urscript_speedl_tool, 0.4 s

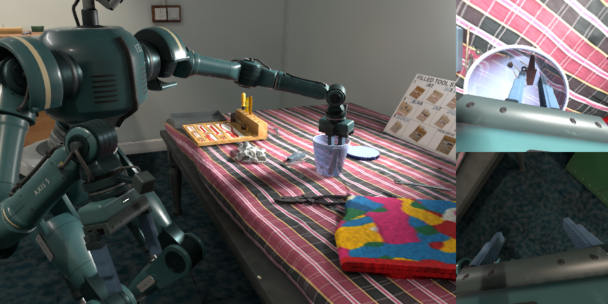R -148 397 560, 29 94 -18, -34 -8 -94, 110. L 382 495 1363, 13 99 11, 71 -1 -70, 25. Base. Camera 575, 0 34 94, 100 0 0

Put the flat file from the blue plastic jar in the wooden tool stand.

speedl(in_tool([0.000, 0.000, 0.000, 0.00, 0.00, 0.00]), a=5) # right
rq_move(0) # right
speedl(in_tool([-0.004, -0.001, 0.026, 0.00, 0.00, 0.00]), a=5) # left
rq_move(197) # left
set_base([0.000, 0.000, 0.000])
